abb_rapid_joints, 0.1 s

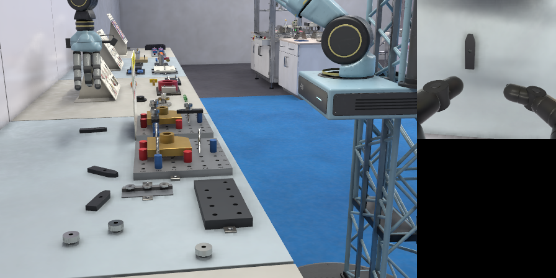R joints 25 49 17 69 -14 64 -106, 859 -216 178, 0 1 -100, -16 99 1, 51, tips 0 -42 169, 30 123 159, 0 31 160, -30 121 160. Torso joints 537. Base. Camera 522 1415 427, -4 -96 -27, -100 4 -1
MoveAbsJ [24.7,49.1,17.2,69.4,-13.8,63.7,-106.3], vmax, fine, tool0;
g_MoveTo 50.7;
Set_thumb [0.0,-42.5,168.6];
Set_index [30.3,122.6,158.9];
Set_middle [0.0,31.5,160.1];
Set_ring [-30.3,121.2,160.1];
Set_torso [536.9];
Set_base [0.0,0.0,0.0];

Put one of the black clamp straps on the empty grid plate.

MoveAbsJ [25.8,53.4,16.2,66.8,-14.6,61.6,-107.2], vmax, fine, tool0;
g_MoveTo 39.8;
Set_thumb [0.0,-32.5,157.6];
Set_index [30.3,125.2,156.4];
Set_middle [0.0,29.5,160.5];
Set_ring [-30.3,124.9,156.5];
Set_base [0.2,0.0,0.0];
